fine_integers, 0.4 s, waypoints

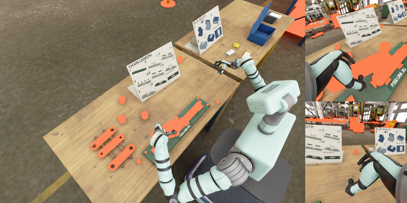R 467 -353 1051, 37 53 -76, 82 -58 0, 32, tips 13 8 92, 13 70 92, 5 36 62. L 458 228 991, -17 -49 -85, -96 27 3, 27, tips 14 -13 92, 13 -68 92, 5 -38 53. Base. Camera 201 619 1916, 39 -44 -81, -75 -66 0
46711,-35272,105068,-23845,-12387,-8737,3239,1307,798,9182,1261,6982,9228,508,3612,6199,45810,22789,99069,16145,-21105,4156,2689,1399,-1331,9226,1277,-6767,9228,538,-3793,5263,0,0,0

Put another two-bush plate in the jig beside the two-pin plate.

46726,-35219,105082,-23860,-12402,-8739,3282,1293,697,9199,1258,6986,9223,510,3659,6135,45853,22851,99190,16122,-21084,4172,1225,1390,-3022,8522,1607,-4881,8507,538,-3795,5256,3005,-5627,1616
